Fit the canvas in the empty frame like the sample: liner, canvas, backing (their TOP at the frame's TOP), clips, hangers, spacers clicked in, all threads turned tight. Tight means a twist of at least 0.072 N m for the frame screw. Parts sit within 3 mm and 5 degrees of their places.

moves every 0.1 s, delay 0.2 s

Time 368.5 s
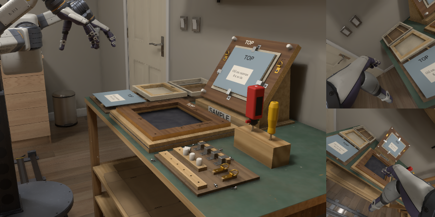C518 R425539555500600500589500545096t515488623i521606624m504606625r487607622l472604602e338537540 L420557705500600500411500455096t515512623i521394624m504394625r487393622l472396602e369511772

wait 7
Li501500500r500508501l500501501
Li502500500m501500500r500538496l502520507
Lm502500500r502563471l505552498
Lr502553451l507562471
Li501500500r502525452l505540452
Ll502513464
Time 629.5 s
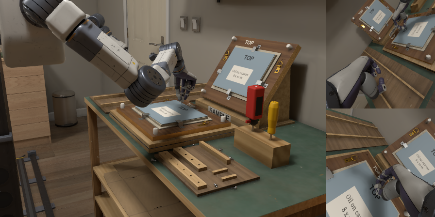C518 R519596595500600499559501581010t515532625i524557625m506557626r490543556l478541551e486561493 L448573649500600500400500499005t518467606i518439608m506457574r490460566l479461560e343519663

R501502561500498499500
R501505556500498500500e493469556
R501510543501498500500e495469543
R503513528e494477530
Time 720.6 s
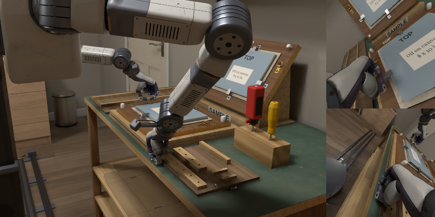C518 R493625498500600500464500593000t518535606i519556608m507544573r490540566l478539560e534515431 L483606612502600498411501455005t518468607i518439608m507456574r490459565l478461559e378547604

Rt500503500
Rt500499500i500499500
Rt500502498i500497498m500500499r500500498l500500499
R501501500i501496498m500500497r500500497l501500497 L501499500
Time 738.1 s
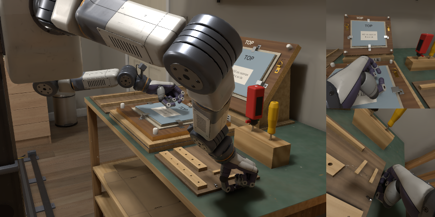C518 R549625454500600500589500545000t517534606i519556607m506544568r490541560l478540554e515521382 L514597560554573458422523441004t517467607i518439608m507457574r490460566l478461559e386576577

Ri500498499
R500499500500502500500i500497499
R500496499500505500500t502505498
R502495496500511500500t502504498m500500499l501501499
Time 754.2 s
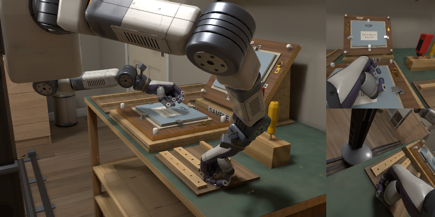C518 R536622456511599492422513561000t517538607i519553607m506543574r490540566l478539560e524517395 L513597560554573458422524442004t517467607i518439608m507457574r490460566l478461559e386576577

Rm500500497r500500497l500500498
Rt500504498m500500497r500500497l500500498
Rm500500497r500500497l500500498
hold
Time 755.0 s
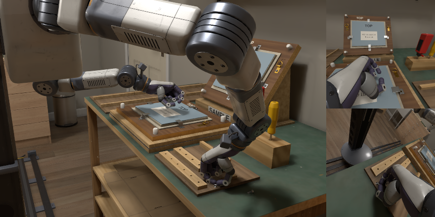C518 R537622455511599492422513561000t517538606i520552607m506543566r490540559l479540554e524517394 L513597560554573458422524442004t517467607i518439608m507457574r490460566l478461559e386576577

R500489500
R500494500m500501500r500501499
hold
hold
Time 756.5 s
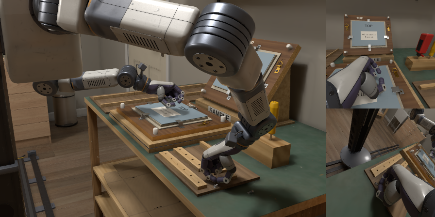C518 R536620455504600497420505560000t517537606i519555607m506544569r490542561l479540556e524518393 L513597560554573458422524442004t517467607i518439608m507457574r490460566l478461559e386576577

R500503500m500500502r500500502
Rm500500502
R500502500m500500502
Rt500503500i500497501m500500503
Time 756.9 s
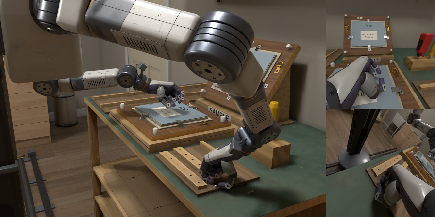C518 R536622455501600500419501559005t517532606i518561607m506543571r490540565l478539560e524520394 L513597560554573458422524442004t517467607i518439608m507457574r490460566l478461559e386576577

Rt500505500i500496501
Ri500496501
Ri500495500
Ri500495500
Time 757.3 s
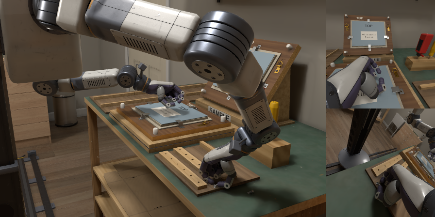C518 R536622455500600500419500559000t517536606i518559608m506543574r490540565l478539560e524520395 L513597560554573458422524441004t517467607i518439608m507457574r490460566l478461559e386576577

Rt500501500i500495500
Rt500502500i500496500
Rt500503500i500497500
Rt500504500
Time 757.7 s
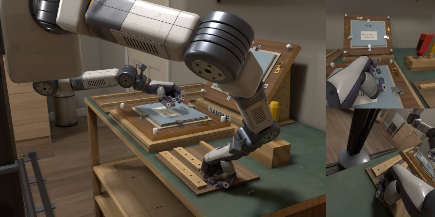C518 R536622455500600500419501559000t517538606i519553607m507543574r490540565l478539560e524520395 L513597560554573458422524442004t517467607i518439608m507457574r490460566l478461559e386576577

Rt500501498m500500499
Rt501502497i501497498m500500497r500501498l501500497
Rr500500497
Rt501504498i501496498m500500497
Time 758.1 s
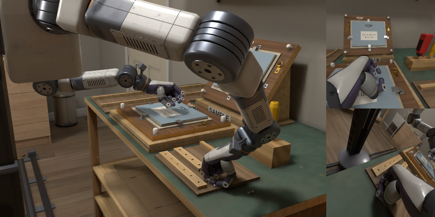C518 R536622455500600500419501559000t517539606i519553608m507543574r490540565l479539559e524520395 L513597560554573458422524442004t517467607i518439608m507457574r490460566l478461559e386576577

Rt500504499m500500497r500500497l500500498
Rm500500497r500500497l500500498
Rm500500497l500500498
Rm500500497r500501497l500501498
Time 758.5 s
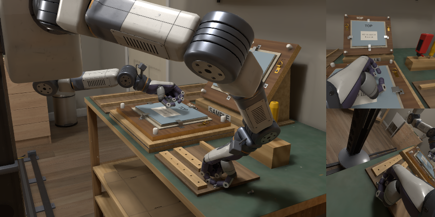C518 R536622455501600500419501559000t518538606i520552607m507543570r491540562l479539556e524520395 L513597560554573458422524441004t517467607i518439608m507457574r490460566l478461559e386576577

hold
R500499499m500501498r499501498l500501498
R500496499
R500492499t501503499m500501498r499501499l500501499
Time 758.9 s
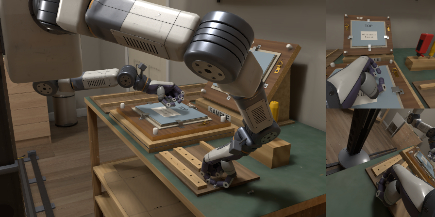C518 R536622455501600500419501559000t517538606i520552607m507543566r491541559l479540554e524520395 L513597560554573458422524442004t517467607i518439608m507457574r490460566l478461559e386576577

R499491499t501502500i500498499m499500500r500501500
R500494500t501502499m500500501r500501501l500500501
R500497500m500499502r500500502l501499502
Rm500500502
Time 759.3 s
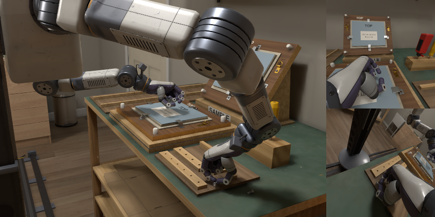C518 R536619455501600499419501559000t518539607i519552608m506544565r490541558l478541552e523518393 L514597560554573458422524442004t517467607i518439608m507457574r490460566l478461559e386576577

hold
hold
R500497500 L500499500502500503500t500501500
R500492501 L500499500504500505500
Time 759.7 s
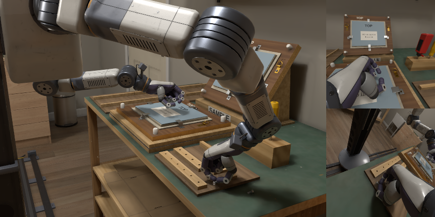C518 R536619455501600499419501559000t518538606i519552608m506544567r490541560l479540554e523518393 L514597560554573458422524442004t517467607i518439608m507457574r490460566l478461559e386576577

R500480503 L501499500504500505500
R499469506 L501500499503500504500
R497464514498503502500 L500499499502500502500
R495467525497508505500
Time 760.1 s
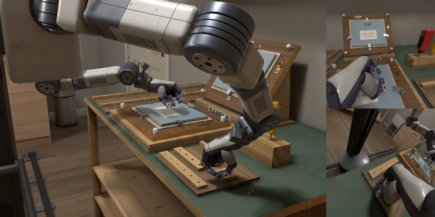C518 R536613456501600499419501559000t518538606i519552608m506544567r490541560l479540554e523516392 L514597561549578461421521442005t517468607i518439608m507457574r490460566l478461559e388575578

R493479543494517510500e514493524
R491491559492525514500
R491498567491529516500
R490500568491530517500
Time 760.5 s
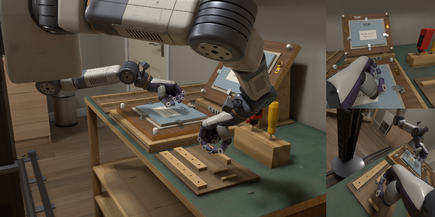C518 R533602469490599494431498572000t518538606i519552608m506544567r490541560l479540554e525511394 L513596560549579462421521443005t517468607i518439608m507457574r490460566l478461559e389576578

R490500567492530517500
R489500566494530517500t500502499i501497498
R489500564497530518500i501496498 L500500500
R490501565499530518500t500503499m500500499
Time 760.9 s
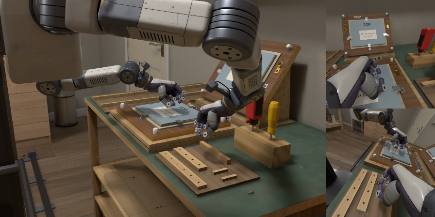C518 R528601497463592491468496595000t518538606i519552608m506544567r490541560l479540554e532514413 L513596560549579462421521443005t517468607i518439608m507457574r490460566l478461559e389576578

R490501564500530518500i500496497r500501499l500501499
R489501564502530518500t500504498m500500498r500501498
R488502563504531518500l500501498
R488502561505530518500
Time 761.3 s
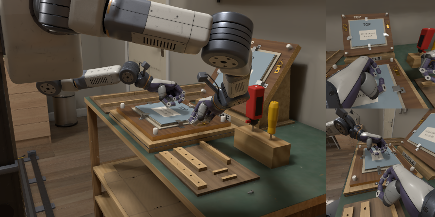C518 R522600525440579510511496599000t517538607i519552608m506544566r490542559l479541554e533521427 L514596560549579462421521443005t517468607i518439608m507457574r490460566l478461559e389576578

R489502554505527516500
R491502545505523513500
R493501533504517509500
R495501522502512506500
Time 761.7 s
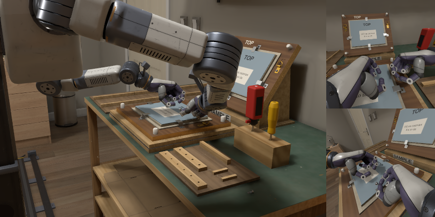C518 R517600548432563537546498589000t517538607i519552607m506544565r490542558l478541552e530532438 L514596560549579462421521443005t517468607i518439608m507457574r490460566l478461559e389576578

R498501511501507503500t500503498i501497498
Rt500502499r500500501l500499501
R501500500i500497499m500500501
Rm500500502r500499502l501499502
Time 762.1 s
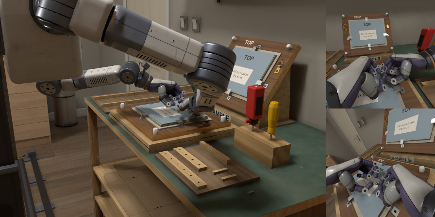C518 R515600559434555551561501579000t517538607i519552607m506544565r490542558l478541552e527538442 L514596560549579462421521443005t517468607i518439608m507457574r490460566l478461559e389576578

hold
hold
L501500498501500502500
L502501495502500503500
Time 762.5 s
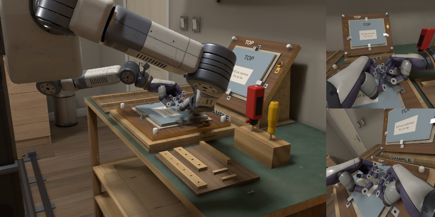C518 R515600558434555551562500579000t517538607i519552608m506544567r490541560l479540554e527538441 L514596560549579462421521443005t517468607i518439608m507457574r490460566l478461559e389576578

L503501495
L502502497
hold
hold
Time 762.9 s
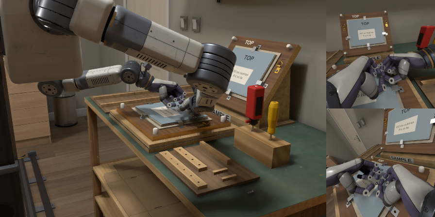C518 R515600558434555551562500579000t517538607i519552608m506544567r490541560l479540554e527538441 L514597559546581463420520443005t517468607i518439608m507457574r490460566l478461559e391576577

Lt501495500i501505500
hold
Lt500496500i501505500
Li500505500
Lt500503500i500503500
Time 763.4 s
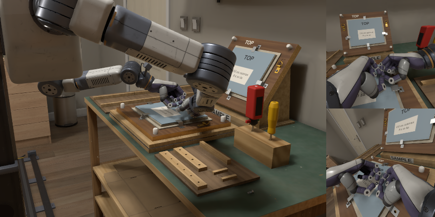C518 R515600558434555551562500579000t517538607i519552608m506544567r490541560l479540554e527538441 L514597559546581464420520443000t518465607i519442608m507457574r490460566l478461559e391577577

Lt500502499i500501499
Lm500500499r500500499l500500499
Lt500498499i500501499m500500498r500500498
Ll501500498
